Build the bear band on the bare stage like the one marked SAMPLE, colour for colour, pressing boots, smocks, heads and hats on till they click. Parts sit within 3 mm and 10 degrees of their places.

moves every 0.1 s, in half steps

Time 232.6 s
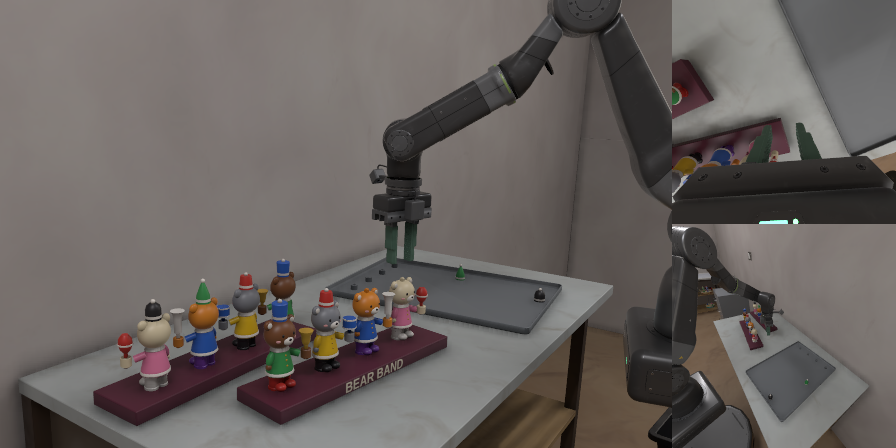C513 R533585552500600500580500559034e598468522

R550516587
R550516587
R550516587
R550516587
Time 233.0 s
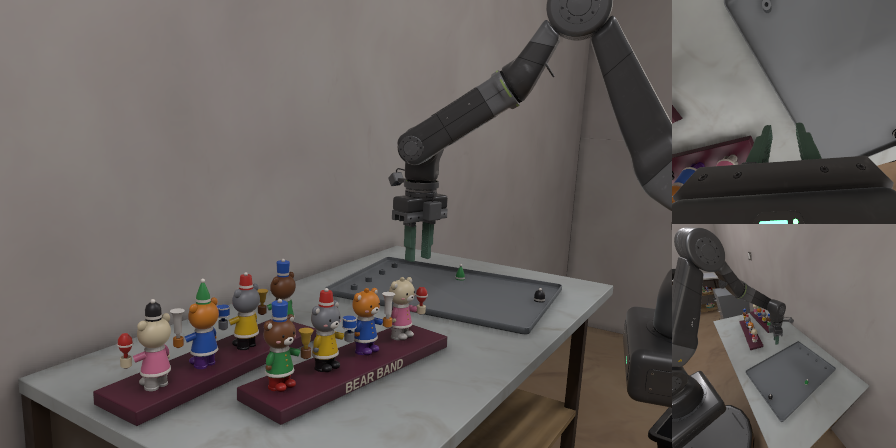C513 R544589571500600500580500559034e600468532

R549516588
R549516588
R550516585
R550516585
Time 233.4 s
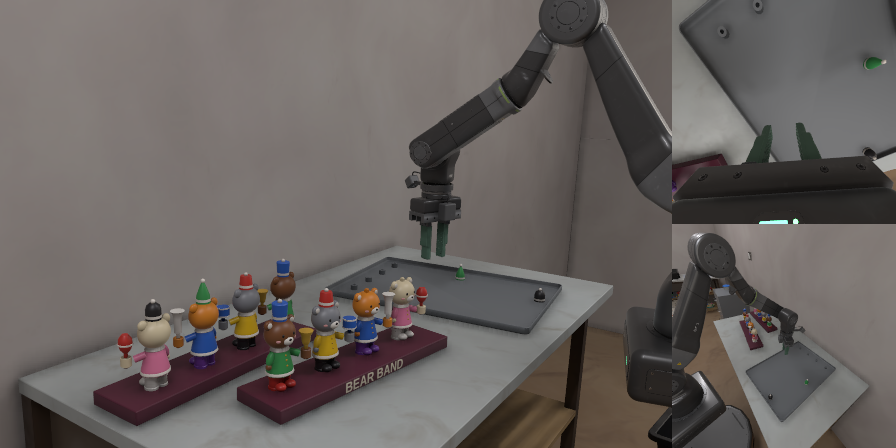C513 R555593591500600500580500559034e602470543

R550514585
R550516587
R550516587
R548516586
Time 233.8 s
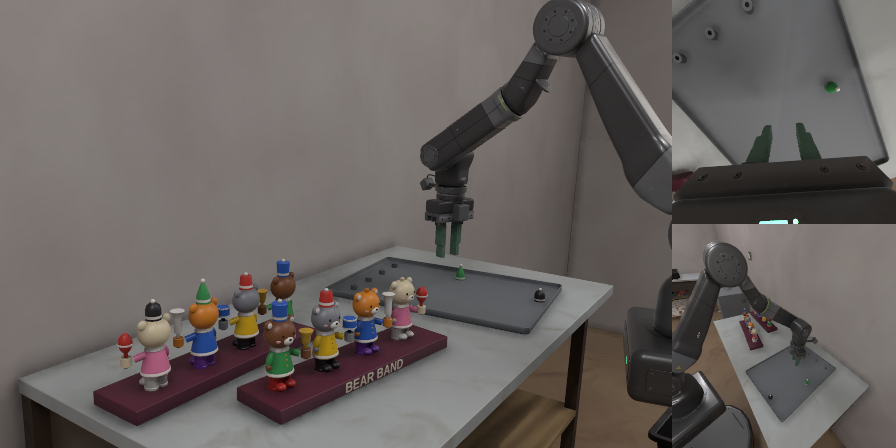C513 R566596611500600500580500559034e605475555

R549516583
R546518578
R539520568
R525524543
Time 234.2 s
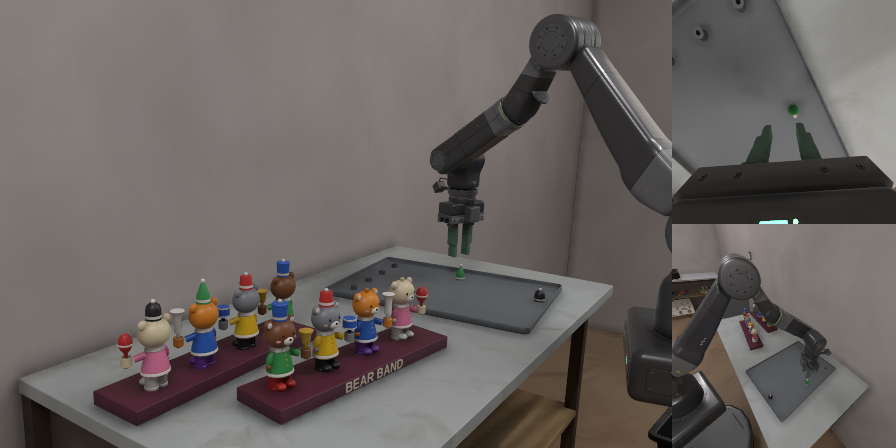C513 R575601628500600500580500559034e607480567

R515522522
R506510508
hold
hold
hold
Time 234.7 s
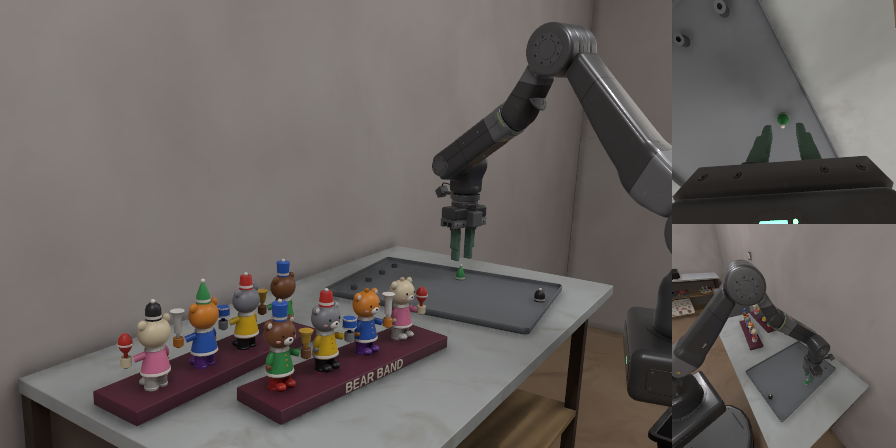C513 R577604632500600500580500559034e607483570

hold
R500498496
R499498494
hold
hold
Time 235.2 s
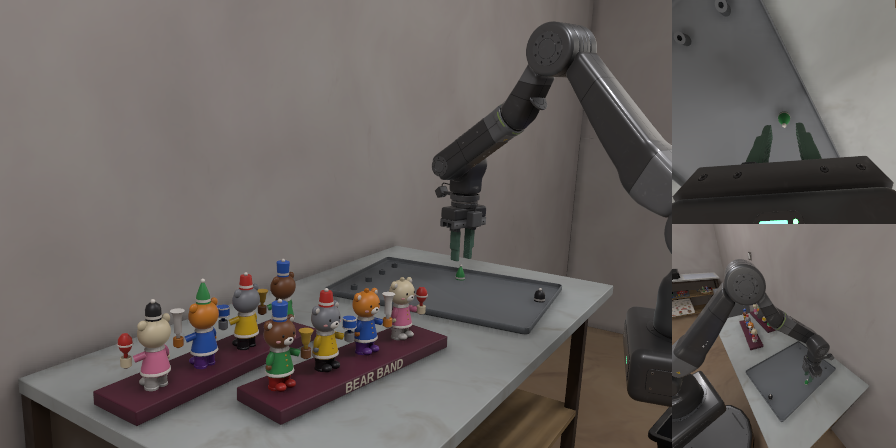C513 R577604631500600500580500559034e607483569

hold
R501508497
R501518497
R501528497
R501532497
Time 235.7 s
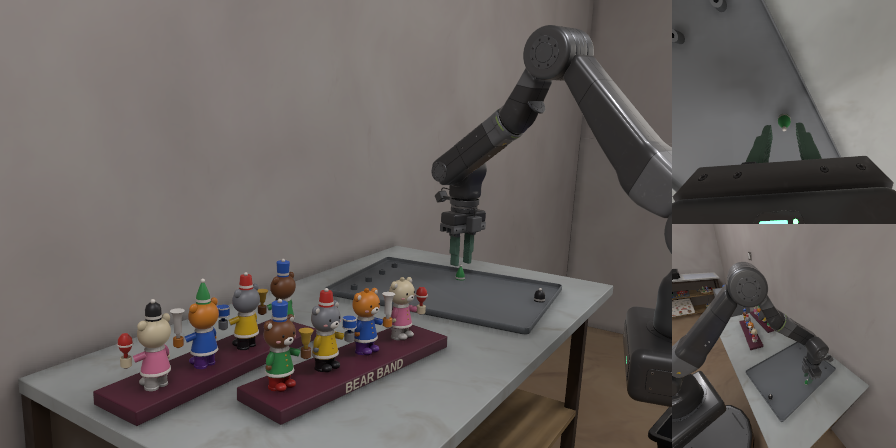C513 R577608631500600500580500559034e606485571

R501532497
R501530497
R502522499
R502514499
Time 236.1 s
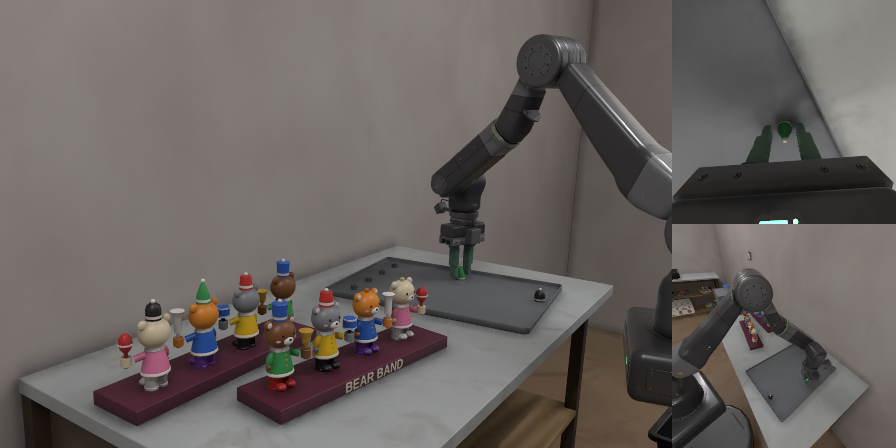C513 R577615631500600500580500559034e604488573

R501506497
hold
hold
R502498499501500502484
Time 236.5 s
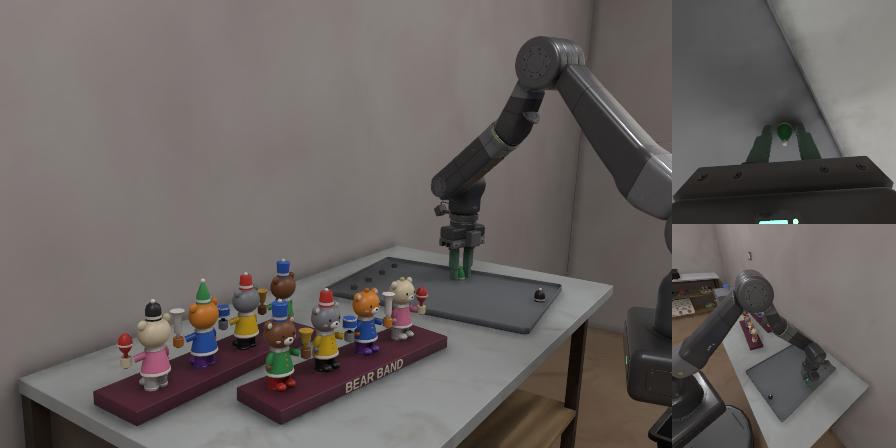C513 R577616631500600500580500559034e603489574

hold
R501498497500500500500
hold
hold
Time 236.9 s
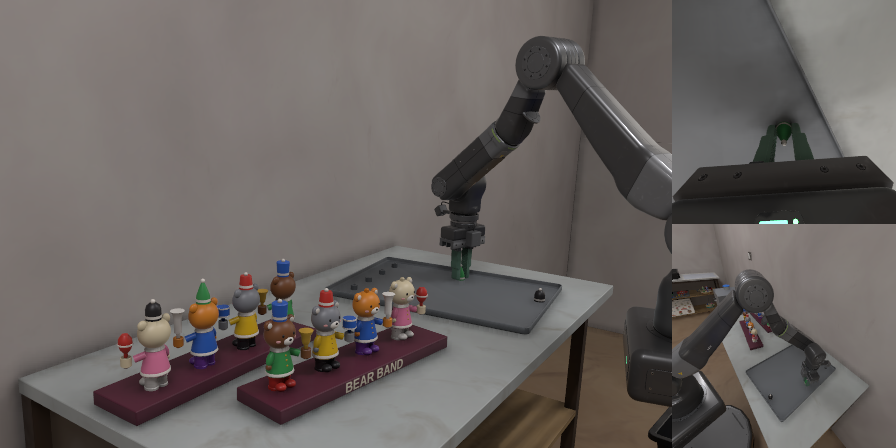C513 R577616631500600500580500559021e603489574

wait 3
R498478492
R492458479
R478452450
R464456424
